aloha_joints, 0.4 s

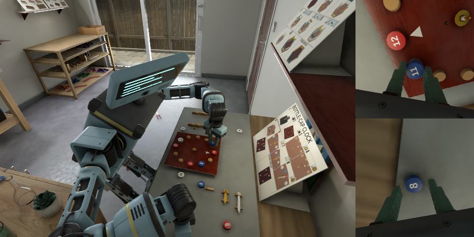R joints 122 77 -82 116 -86 98 17, 432 -402 895, -1 -1 -100, -38 93 0, 46. L joints 124 22 -81 96 93 -99 -48, 504 64 919, 0 0 -100, -84 54 0, 29. Torso joints 328. Base. Camera 508 -685 1606, -21 78 -59, 97 24 -3
[2.168, 0.380, -1.416, 1.680, 1.623, -1.736, -0.839, 0.27, 2.128, 1.347, -1.427, 2.029, -1.508, 1.708, 0.297, 0.42, 0.328, 0.000, 0.000, 0.000]

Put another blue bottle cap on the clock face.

[2.139, 0.382, -1.431, 1.688, 1.594, -1.713, -0.838, 0.23, 2.097, 1.352, -1.439, 2.034, -1.532, 1.672, 0.295, 0.42, 0.328, 0.000, 0.000, 0.000]
